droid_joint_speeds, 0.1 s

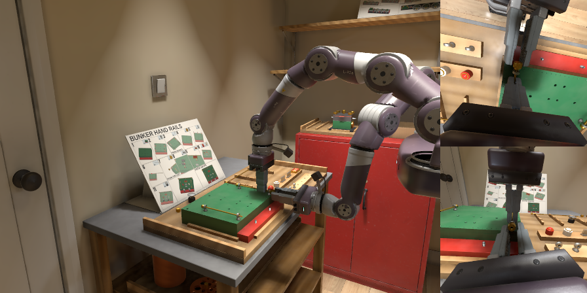R joints -56 66 50 50 57 -83 155, 488 119 75, 100 0 0, 0 -97 24, 20. L joints -8 51 17 71 -1 41 9, 542 123 88, 0 1 -100, 0 100 1, 3. Torso joints 766. Base. Camera 94 1059 494, 53 -81 -24, -84 -54 -3

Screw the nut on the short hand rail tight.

[-0.05, -0.14, -0.01, 0.06, 0.06, 0.04, -0.08, 0.80, 0.00, 0.00, 0.00, 0.00, 0.00, 0.00, 0.00, 1.00, -0.001, 0.000, 0.000, 0.00]
